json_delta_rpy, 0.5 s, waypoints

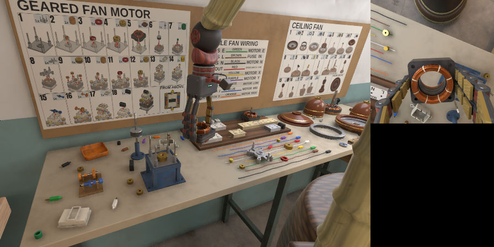R 419 317 174, 0 0 -100, -75 66 0, 79. Camera -174 368 459, 91 -1 -41, 1 -100 4

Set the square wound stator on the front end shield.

{"arm": {"position": {"x": -23.5, "y": 108.6, "z": 26.8}, "rotation": {"roll": 0.2, "pitch": 0.0, "yaw": -22.1}, "grip": 0.51}}
